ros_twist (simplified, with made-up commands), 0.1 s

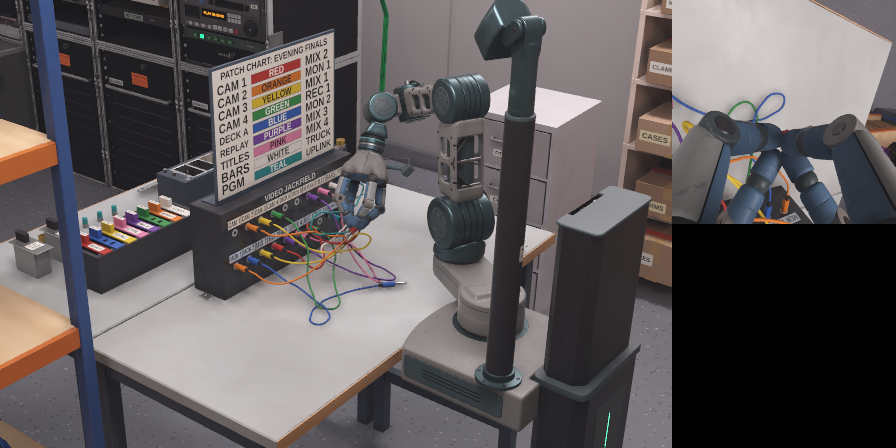R 415 14 1053, -15 52 -84, 52 76 38, 5, tips 0 -15 155, 9 0 153, 0 9 153, -15 0 155. Base. Camera -863 1605 2016, 58 -69 -43, -77 -64 0

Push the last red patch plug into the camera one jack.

twist: {linear: {x: 0.069, y: 0.093, z: 0.017}, angular: {x: -0.10, y: -0.03, z: -1.09}}
gripper: {position: 0.000}
thumb: {thumb_x: 0.000, thumb_y: 0.000, thumb_z: 0.000}
index: {index_x: 0.000, index_y: 0.000, index_z: 0.000}
middle: {middle_x: 0.000, middle_y: 0.000, middle_z: 0.000}
ring: {ring_x: 0.000, ring_y: 0.000, ring_z: 0.000}
cmd_vel: {linear: {x: 0.000, y: 0.000}, angular: {z: 0.00}}
